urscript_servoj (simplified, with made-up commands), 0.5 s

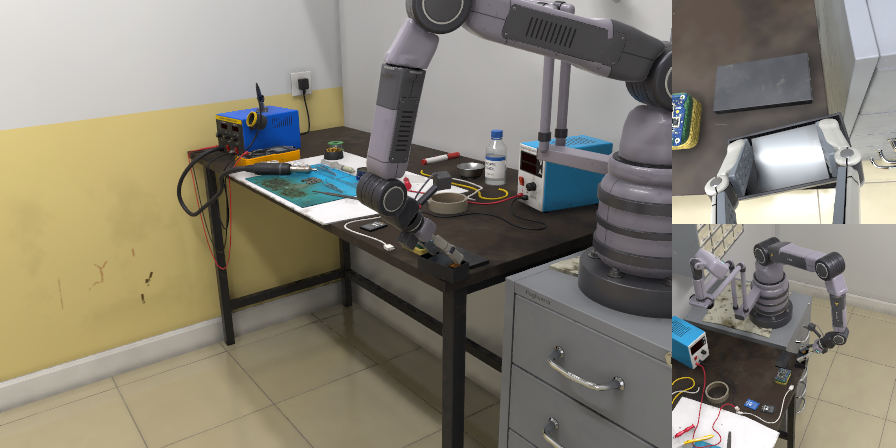R joints 29 66 103 -33 55 -8, 229 -230 790, -71 -11 -70, -14 99 -1, 44. Camera 897 554 1208, -47 -82 -33, -85 52 -5
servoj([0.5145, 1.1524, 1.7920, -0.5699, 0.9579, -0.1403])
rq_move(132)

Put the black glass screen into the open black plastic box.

servoj([0.5345, 1.1729, 1.8182, -0.5965, 0.8393, -0.1154])
rq_move(158)
